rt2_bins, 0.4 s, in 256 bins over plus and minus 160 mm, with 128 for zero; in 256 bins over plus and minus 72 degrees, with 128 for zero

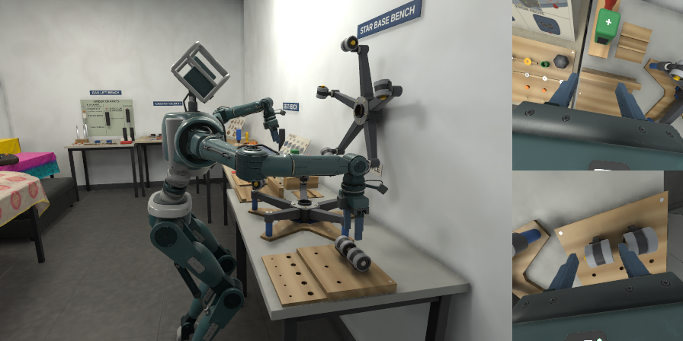R 491 -516 106, 6 -1 -100, -8 -100 0, 68. L 475 322 276, 28 0 -96, 0 -100 0, 64. Base. Camera 29 -1299 500, 19 95 -23, 98 -20 0

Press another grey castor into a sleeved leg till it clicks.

0 130 129 114 128 128 134 98 128 128 128 128 128 128 107 128 128 128
